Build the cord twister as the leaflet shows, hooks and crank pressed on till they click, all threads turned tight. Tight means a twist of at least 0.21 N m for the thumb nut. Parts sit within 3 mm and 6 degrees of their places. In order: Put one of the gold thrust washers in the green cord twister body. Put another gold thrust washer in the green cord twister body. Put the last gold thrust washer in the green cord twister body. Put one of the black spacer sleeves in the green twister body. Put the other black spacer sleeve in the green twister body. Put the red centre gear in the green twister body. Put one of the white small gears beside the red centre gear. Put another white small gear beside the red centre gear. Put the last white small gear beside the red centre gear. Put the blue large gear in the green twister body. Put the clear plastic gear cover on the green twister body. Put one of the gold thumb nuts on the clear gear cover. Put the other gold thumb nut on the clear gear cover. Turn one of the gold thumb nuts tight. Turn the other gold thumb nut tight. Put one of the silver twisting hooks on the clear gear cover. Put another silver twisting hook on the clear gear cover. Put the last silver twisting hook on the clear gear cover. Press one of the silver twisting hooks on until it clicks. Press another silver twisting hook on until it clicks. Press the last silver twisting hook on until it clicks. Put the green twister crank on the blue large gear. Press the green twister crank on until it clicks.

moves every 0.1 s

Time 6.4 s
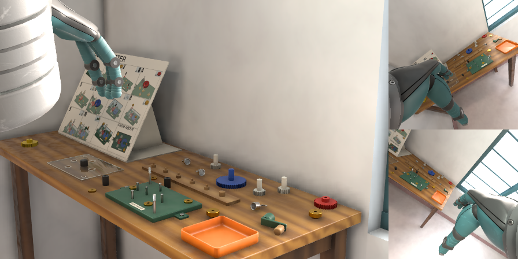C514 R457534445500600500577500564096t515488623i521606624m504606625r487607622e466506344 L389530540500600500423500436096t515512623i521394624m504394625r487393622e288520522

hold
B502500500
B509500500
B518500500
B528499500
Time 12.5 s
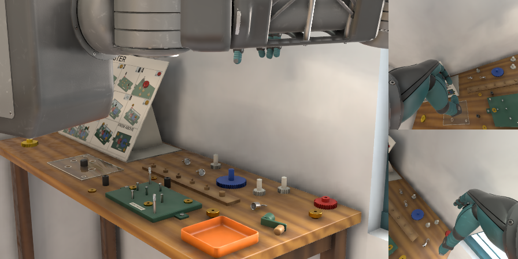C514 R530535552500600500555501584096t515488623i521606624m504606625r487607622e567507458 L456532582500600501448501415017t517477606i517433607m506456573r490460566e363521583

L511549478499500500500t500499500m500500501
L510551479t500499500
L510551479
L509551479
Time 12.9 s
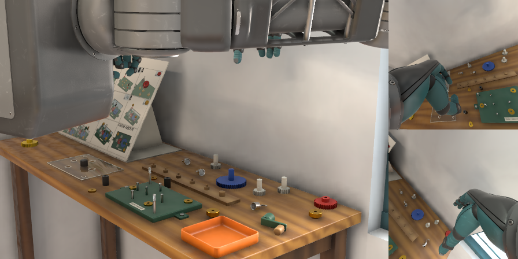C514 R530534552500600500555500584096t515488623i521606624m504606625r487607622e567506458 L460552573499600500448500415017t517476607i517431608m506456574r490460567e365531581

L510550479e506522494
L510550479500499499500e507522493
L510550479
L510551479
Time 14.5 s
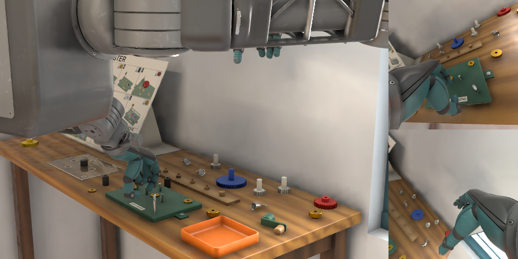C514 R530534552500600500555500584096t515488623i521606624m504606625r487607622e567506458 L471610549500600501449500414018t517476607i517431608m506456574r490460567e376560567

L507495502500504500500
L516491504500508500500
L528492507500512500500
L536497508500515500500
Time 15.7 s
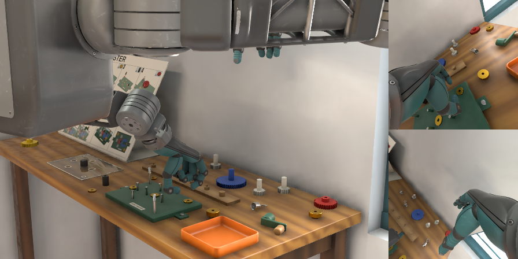C514 R530534552500600500555500584096t515488623i521606624m504606625r487607622e567506457 L494610554500600501423500437018t517476607i517431608m506456574r490460567e390556571

L502507497499500500500
L503513495t501495500i501505500
L503516496
L501514498i501505500
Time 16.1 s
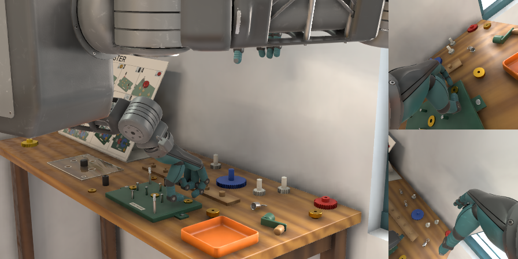C514 R530535552500600500555500584096t515488623i521606624m504606625r487607622e567506457 L495615553499600500423500437011t517472607i518435608m506456574r490460567e391557570

L500509500t500498500i500505500
Li500505500
L499502499500500501500t500498500i500505500
Lt500497500i500505500
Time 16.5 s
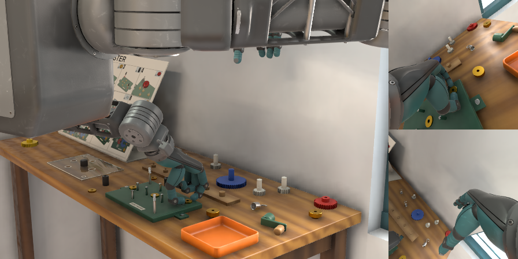C514 R530534552500600500555500584096t515488623i521606624m504606625r487607622e567506457 L495616553500600500423500437008t517470607i518439608m506457574r490460567e391558569

Lt500500499i500501499r500500499
Lt501498498i501503498m500500498r500500497
Lt501497498m500500497
Lm500500497r500500497
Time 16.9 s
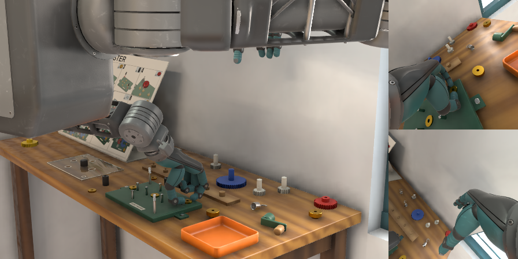C514 R530535552500600500555500584096t515488623i521606624m504606625r487607622e567506457 L495616553499600500423499437007t518470606i518439607m506456572r490460564e391558569

L499500499i500504499m500500497r500500497
L497491499500501500500t499498499m500500497r500500497
L493482500500502500500m500500497r500500497
L480478501500507500500e479485513
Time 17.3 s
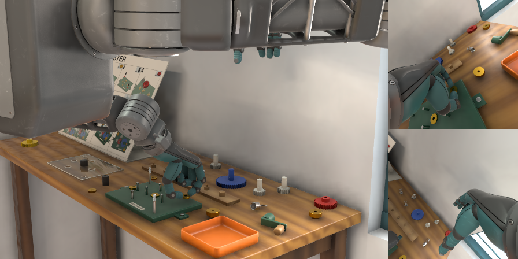C514 R530535552500600500555500584096t515488623i521606624m504606625r487607622e567506457 L493612553499600500421499438006t518469607i518439608m506456568r490460560e390557570

L469482502500511500500m500500497r500499498e466481514
L468492502500511500500e465484510
L476502500500509500500
L489505499500506500500i501505498m500499498r500499499
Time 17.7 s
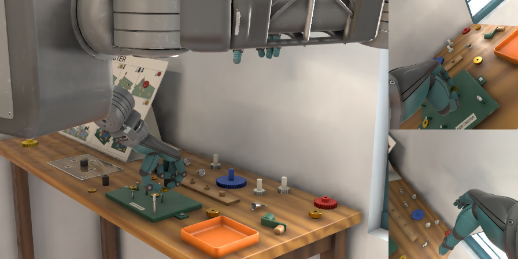C514 R530535552500600500555500584096t515488623i521606624m504606625r487607622e567506457 L482609553499600501413500450006t518469607i518439608m506456566r490459559e377551574

L497502500
hold
hold
L499501500
L499503500
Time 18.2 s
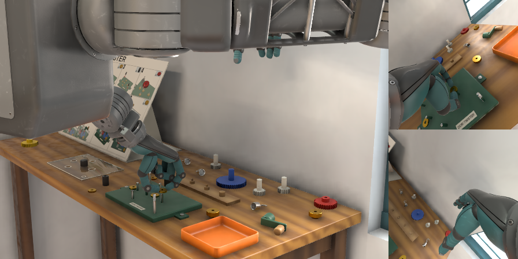C514 R530534552500600500555500584096t515488623i521606624m504606625r487607622e567506458 L482609553499600500413500451007t518469607i518439608m506455564r490458558e376551574

L499508500
L499512500
L500514500
L500514500
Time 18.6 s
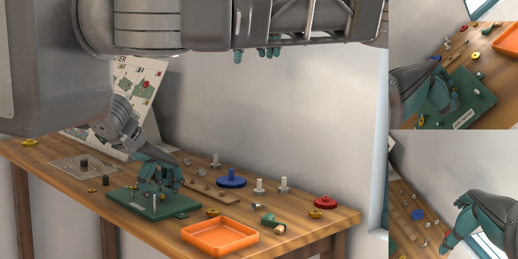C514 R530534552500600500555500584096t515488623i521606624m504606625r487607622e567506458 L481613553499600500413500451007t518469607i518439608m506455564r490458558e376552573

L500509500
hold
hold
Lt500499499i501502499
Lt499500500i500501500
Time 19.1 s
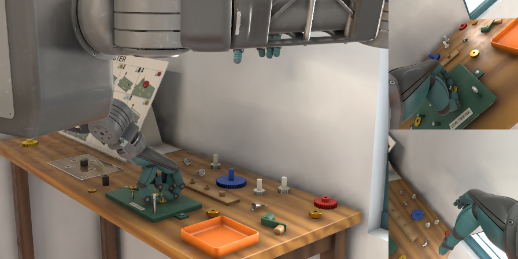C514 R530534552500600500555500584096t515488623i521606624m504606625r487607622e567506458 L481616553499600500413500451007t518469607i518439608m506455564r490458558e375553572

Lt500502500i500498500
Lt500505500i499495500
Lt500507500i499492500m500501503r500501502
Lt500504500m500501506r500501505
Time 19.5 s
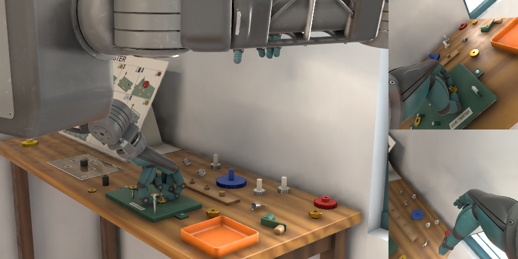C514 R530535552500600500555500584096t515488623i521606624m504606625r487607622e567506458 L481616553499600500413500451014t518474607i518435608m506456565r490458558e375553572

Lm500501507r500501506
Lm500500506r500501505
L498494500500499500500t499501500m500500504
L495485500500498500500r500500502
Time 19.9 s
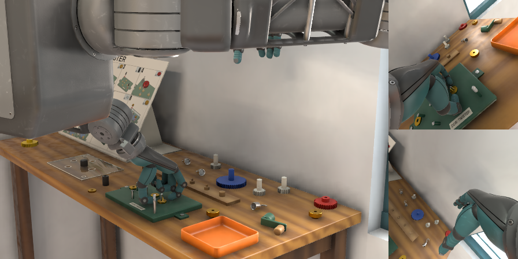C514 R530534552500600500555500584096t515488623i521606624m504606625r487607622e567506458 L481615553499600500413500451017t517475607i517431608m506457573r490460565e375553572

L485476500500494500500i500499500
L472472498500489500500m500500501r500500501e480490502
L462472499500484501500e474489501
L460473500500483501500e473489499
